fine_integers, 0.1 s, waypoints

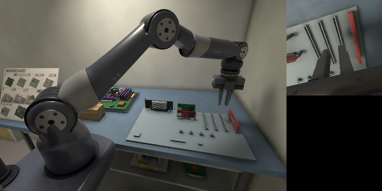R 442 -512 108, 0 2 -100, 0 -100 -2, 18. Base. Camera -183 -334 424, 86 28 -42, 27 -96 -7
44160,-51242,10789,-31172,30,57,1844,0,0,0

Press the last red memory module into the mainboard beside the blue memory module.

42516,-56178,8453,-31192,-344,-74,1844,-7,-10,5
